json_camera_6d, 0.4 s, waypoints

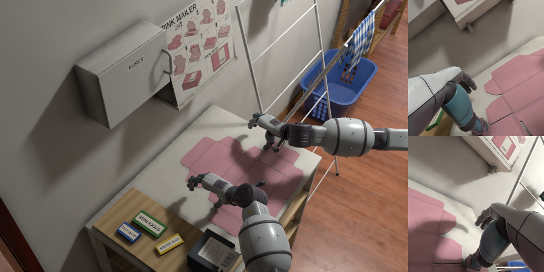R 230 0 1758, -20 41 89, -49 -83 27, 87, tips 21 5 153, 30 113 154, 6 113 154. L 7 216 1552, -31 48 82, 75 66 -10, 86, tips 22 -6 153, 30 -113 154, 6 -112 154. Base. Camera 2094, 0 -69 -73
{"right": {"position": [0.230, 0.000, 1.758], "rotation": [-0.848, 0.381, -0.369, -0.491, -0.827, 0.274], "gripper": 0.087, "thumb": [0.021, 0.005, 0.153], "index": [0.030, 0.113, 0.154], "middle": [0.006, 0.113, 0.154]}, "left": {"position": [0.007, 0.216, 1.552], "rotation": [0.587, -0.583, 0.561, 0.748, 0.656, -0.101], "gripper": 0.086, "thumb": [0.022, -0.006, 0.153], "index": [0.030, -0.113, 0.154], "middle": [0.006, -0.112, 0.154]}, "base": [0.000, 0.000, 0.000]}

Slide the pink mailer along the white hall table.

{"right": {"position": [0.263, 0.036, 1.728], "rotation": [-0.848, 0.383, -0.366, -0.492, -0.826, 0.275], "gripper": 0.093, "thumb": [0.021, -0.001, 0.152], "index": [0.030, 0.112, 0.154], "middle": [0.006, 0.113, 0.154]}, "left": {"position": [0.039, 0.252, 1.521], "rotation": [0.588, -0.581, 0.563, 0.747, 0.657, -0.102], "gripper": 0.093, "thumb": [0.021, 0.000, 0.152], "index": [0.030, -0.112, 0.154], "middle": [0.006, -0.113, 0.154]}, "base": [0.000, 0.000, 0.000]}
